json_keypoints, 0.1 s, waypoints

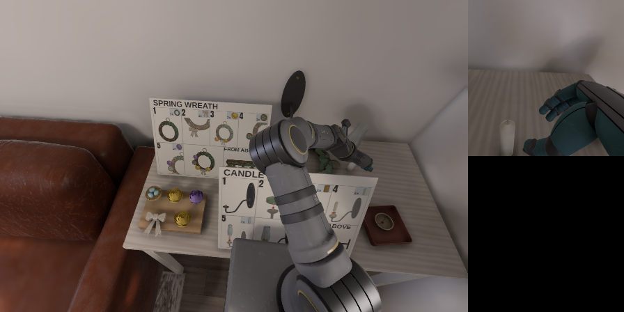R 499 -214 123, 45 -29 -84, -53 -85 0, 37, tips 13 14 104, 18 64 106, 3 64 105. Base. Camera 12 167 776, 57 7 -82, 12 -99 0
{"arm": {"points": [444.6, -179.9, 223.8, 514.2, -190.0, 122.5, 483.7, -238.4, 122.5], "thumb": [12.6, 14.3, 104.4], "index": [17.5, 64.2, 105.7], "middle": [3.3, 64.0, 105.1]}, "base": [0.0, 0.0, 0.000]}

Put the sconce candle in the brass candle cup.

{"arm": {"points": [462.4, -191.6, 191.5, 532.0, -201.9, 90.1, 501.7, -249.9, 90.2], "thumb": [12.8, 14.5, 104.4], "index": [17.6, 63.8, 105.7], "middle": [3.3, 64.3, 105.1]}, "base": [0.6, 0.5, -0.001]}
